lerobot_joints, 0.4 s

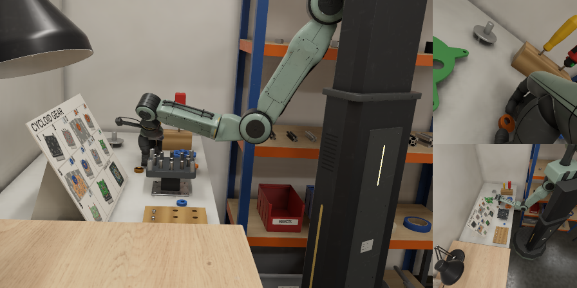R joints -51 19 82 -37 -94 78, 518 349 -2, 0 0 -100, 85 -53 0, 18, tips 22 30 129, 23 82 130, 8 53 89, -13 48 79. Torso joints 635. Base. Camera -864 949 487, 81 -52 -26, -52 -85 7
{"j1.pos": -50.8, "j2.pos": 19.2, "j3.pos": 82.0, "j4.pos": -36.8, "j5.pos": -94.3, "j6.pos": 77.5, "grip.pos": 15, "thumb_x.pos": 22.3, "thumb_y.pos": 30.2, "thumb_z.pos": 128.9, "index_x.pos": 23.1, "index_y.pos": 81.7, "index_z.pos": 130.3, "middle_x.pos": 8.1, "middle_y.pos": 52.5, "middle_z.pos": 89.5, "ring_x.pos": -13.3, "ring_y.pos": 48.5, "ring_z.pos": 79.2, "t1.pos": 635.5, "forward.pos": 0.0, "left.pos": 0.0, "turn_left.pos": 0.0}

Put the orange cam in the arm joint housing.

{"j1.pos": -50.8, "j2.pos": 19.2, "j3.pos": 81.8, "j4.pos": -36.6, "j5.pos": -94.2, "j6.pos": 77.5, "grip.pos": 9, "thumb_x.pos": 22.4, "thumb_y.pos": 34.5, "thumb_z.pos": 129.0, "index_x.pos": 23.4, "index_y.pos": 75.3, "index_z.pos": 131.1, "middle_x.pos": 8.1, "middle_y.pos": 52.5, "middle_z.pos": 88.9, "ring_x.pos": -13.3, "ring_y.pos": 48.7, "ring_z.pos": 79.1, "t1.pos": 635.4, "forward.pos": 0.0, "left.pos": 0.0, "turn_left.pos": 0.0}
